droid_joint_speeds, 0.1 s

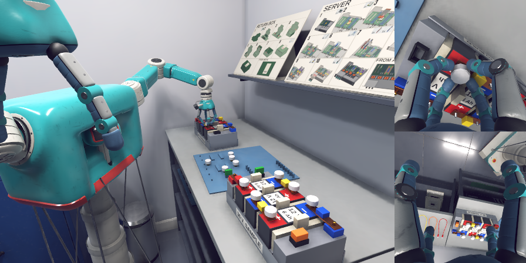R joints 122 88 -86 89 -61 115 121, 388 -418 1275, -1 0 -100, 0 100 0, 126, tips 0 -73 123, 72 0 123, 0 72 123, -72 0 123. L joints 89 115 -101 114 -78 73 -145, 312 544 992, 0 0 -100, -93 -37 0, 28, tips 0 21 123, 20 0 123, 0 -20 123, -21 0 123. Torso joints 460. Base. Camera 587 -578 1341, -27 91 -32, 96 26 -7

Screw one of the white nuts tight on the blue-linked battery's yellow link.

[0.00, 0.00, 0.00, 0.00, 0.00, 0.00, 0.00, 0.00, 0.000, 0.000, 0.000, 0.000, 0.000, 0.000, 0.000, 0.000, 0.000, 0.000, 0.000, 0.000, -0.16, -0.02, 0.14, -0.04, 0.10, -0.01, 2.17, 0.77, 0.000, 0.000, 0.000, 0.000, 0.000, 0.000, 0.000, 0.000, 0.000, 0.000, 0.000, 0.000, 0.000, 0.000, 0.000, 0.00]
